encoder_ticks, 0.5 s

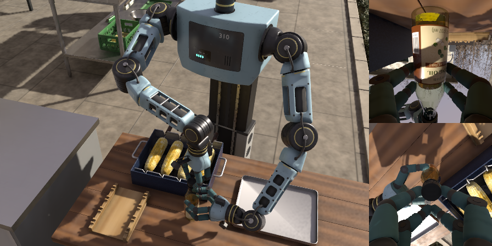R joints 73 -1 -97 79 -106 80 21, 400 87 190, -1 0 -100, -49 -87 1, 23, tips 19 -18 130, 19 21 130, -19 6 130, -19 -3 130. L joints 27 28 -61 46 -31 71 -41, 416 80 95, 2 -99 -12, 100 2 0, 42, tips 19 28 130, 19 -30 131, -19 -30 131, -19 28 130. Torso joints 927. Base. Camera 1092 431 1068, -67 -38 -64, -48 87 -1
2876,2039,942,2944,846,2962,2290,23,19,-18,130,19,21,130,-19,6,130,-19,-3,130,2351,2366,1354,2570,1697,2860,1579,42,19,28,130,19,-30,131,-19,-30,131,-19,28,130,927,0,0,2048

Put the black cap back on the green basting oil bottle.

2836,2011,997,2869,803,2993,2987,8,19,8,117,20,-19,105,-19,-31,100,-19,33,98,2351,2365,1354,2570,1697,2859,1579,27,19,-2,118,19,16,107,-19,16,108,-19,-16,108,927,0,0,2048
